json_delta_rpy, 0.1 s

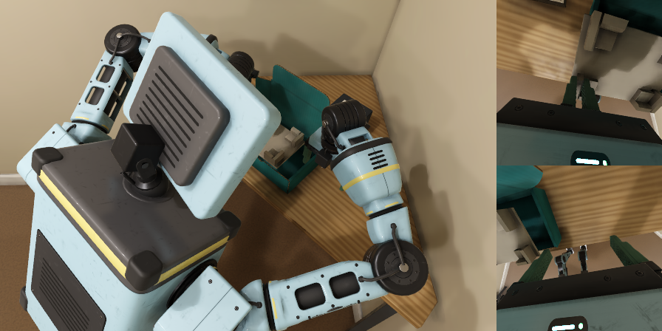R 513 -184 176, -1 1 -100, -1 -100 -1, 110. L 510 123 129, 0 0 -100, -1 -100 0, 11. Base. Camera 26 -382 945, 40 39 -83, 69 -73 -1

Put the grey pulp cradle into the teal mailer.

{"left": {"position": {"x": 0.7, "y": -7.6, "z": -0.2}, "grip": 0.00}}
